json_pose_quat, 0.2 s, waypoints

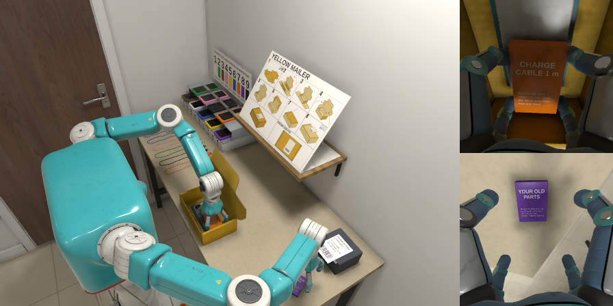R 493 -455 956, 1 1 -100, -39 -92 -1, 105, tips 0 -59 123, 59 0 123, 0 59 123, -59 0 123. L 366 -79 890, -2 -1 -100, 74 67 -2, 78, tips 0 47 123, 42 0 123, 0 -45 123, -44 0 123. Base. Camera 35 -767 1900, 39 65 -65, 86 -52 0
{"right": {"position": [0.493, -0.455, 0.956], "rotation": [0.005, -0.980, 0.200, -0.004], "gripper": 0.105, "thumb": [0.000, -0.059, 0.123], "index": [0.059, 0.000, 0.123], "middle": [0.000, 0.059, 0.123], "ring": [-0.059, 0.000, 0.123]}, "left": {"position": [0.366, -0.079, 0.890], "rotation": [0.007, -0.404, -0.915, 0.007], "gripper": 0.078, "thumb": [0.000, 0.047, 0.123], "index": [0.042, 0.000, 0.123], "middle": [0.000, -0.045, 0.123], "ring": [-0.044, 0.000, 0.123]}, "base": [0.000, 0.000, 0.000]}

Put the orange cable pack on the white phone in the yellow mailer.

{"right": {"position": [0.493, -0.454, 0.956], "index": [0.060, 0.000, 0.123], "ring": [-0.060, 0.000, 0.123]}, "left": {"position": [0.367, -0.079, 0.883], "rotation": [0.006, -0.403, -0.915, 0.007], "gripper": 0.064, "thumb": [0.000, 0.034, 0.122], "index": [0.022, 0.000, 0.119], "middle": [0.000, -0.026, 0.120], "ring": [-0.024, 0.000, 0.119]}, "base": [0.001, 0.000, 0.000]}
